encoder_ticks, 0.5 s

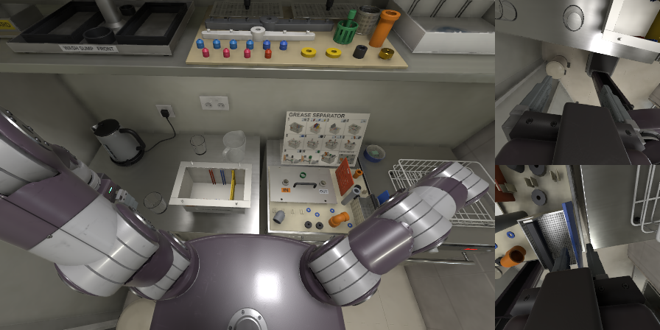R joints 57 66 15 60 0 39 -56, 332 -613 101, 0 0 -100, -2 -100 0, 34. L joints 54 0 11 130 1 39 -54, 218 398 358, 1 0 -100, 0 -100 0, 94. Torso joints 937. Base. Camera 12 0 901, 56 2 -83, 3 -100 0
2700,2798,2222,2734,2049,2487,1409,34,2657,2049,2171,3524,2056,2495,1433,94,937,0,0,2048

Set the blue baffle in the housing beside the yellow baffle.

2701,2837,2221,2707,2050,2476,1408,34,2656,2049,2171,3525,2055,2495,1434,94,937,0,0,2048
